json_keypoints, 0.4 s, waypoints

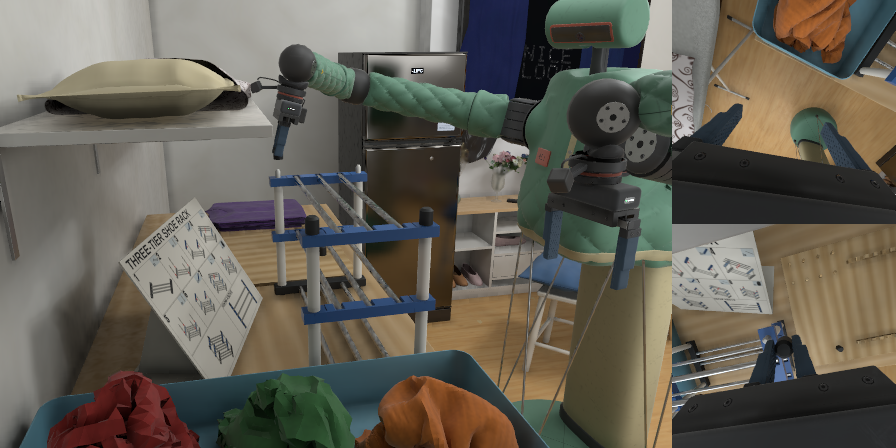R 828 -155 365, 26 -1 -97, -5 -100 0, 23. L 529 563 305, 0 0 -100, 13 -99 0, 110. Base. Camera 1060 1151 590, -27 -92 -30, -96 28 -1
{"right": {"points": [796.7, -153.6, 481.2, 829.0, -133.9, 365.3, 826.7, -176.6, 365.3]}, "left": {"points": [529.5, 563.0, 424.9, 537.5, 498.3, 304.9, 521.2, 627.3, 304.8]}, "base": [0.0, 0.0, 0.000]}

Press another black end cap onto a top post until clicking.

{"right": {"points": [798.5, -151.7, 484.5, 830.4, -143.2, 368.7, 829.3, -163.3, 368.6]}, "left": {"points": [529.2, 562.3, 425.4, 537.2, 497.6, 305.5, 520.9, 626.6, 305.3]}, "base": [0.0, 0.0, 0.001]}
